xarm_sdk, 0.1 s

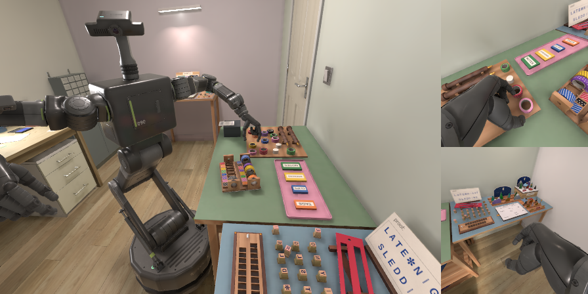R 377 -413 285, 12 45 -88, 97 -26 0, 21, tips 15 21 125, 15 71 125, 6 43 75, -10 40 66, -21 39 60. L 332 413 83, 13 -35 -93, -88 -47 5, 34, tips 15 -13 124, 15 -80 126, 6 -43 75, -10 -40 66, -21 -39 59. Base. Camera 847 -412 547, -59 66 -46, 76 64 -6
right.set_servo_cartesian([377.4, -412.8, 284.9, -180.0, -28.1, 75.0])
right.set_gripper_position(186)
right.move_thumb(14.5, 21.4, 124.9)
right.move_index(15.4, 71.5, 125.1)
right.move_middle(6.3, 43.2, 74.6)
right.move_ring(-9.8, 39.9, 66.3)
right.move_little(-21.5, 39.1, 60.0)
left.set_servo_cartesian([332.4, 412.7, 83.2, 176.7, -22.0, -60.9])
left.set_gripper_position(300)
left.move_thumb(14.7, -13.1, 124.4)
left.move_index(15.4, -80.3, 125.6)
left.move_middle(5.6, -43.5, 74.6)
left.move_ring(-9.9, -39.8, 66.0)
left.move_little(-21.5, -38.9, 59.4)
base.move(0.0, 0.0, 0.0)

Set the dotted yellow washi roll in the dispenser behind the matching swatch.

right.set_servo_cartesian([377.8, -413.0, 284.7, -180.0, -28.0, 75.0])
right.set_gripper_position(183)
right.move_thumb(14.4, 21.5, 124.9)
right.move_index(15.5, 71.1, 125.2)
right.move_middle(6.3, 43.2, 74.7)
right.move_ring(-9.8, 39.9, 66.4)
right.move_little(-21.2, 39.1, 60.2)
left.set_servo_cartesian([319.8, 436.4, 78.5, 178.0, -31.4, -63.3])
left.move_thumb(14.8, -13.2, 124.4)
left.move_index(15.4, -80.4, 125.6)
left.move_middle(5.6, -43.5, 74.7)
left.move_ring(-9.9, -39.8, 65.8)
left.move_little(-21.3, -38.9, 59.5)
base.move(-0.1, -0.1, 0.0)
